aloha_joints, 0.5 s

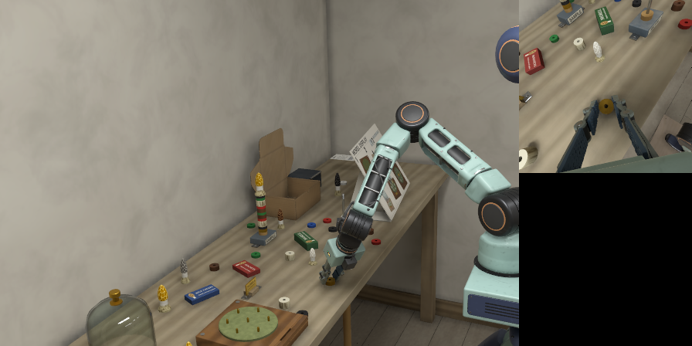R joints 32 57 63 128 -107 74 -43, 508 26 27, 45 -37 -81, -63 -77 0, 31. Torso joints 314. Base. Camera -139 1496 891, 48 -82 -31, -87 -49 -7
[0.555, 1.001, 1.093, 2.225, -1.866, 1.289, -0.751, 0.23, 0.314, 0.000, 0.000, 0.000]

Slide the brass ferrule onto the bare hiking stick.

[0.752, 0.832, 1.275, 2.237, -1.691, 1.239, -0.950, 0.14, 0.314, 0.000, 0.000, 0.000]
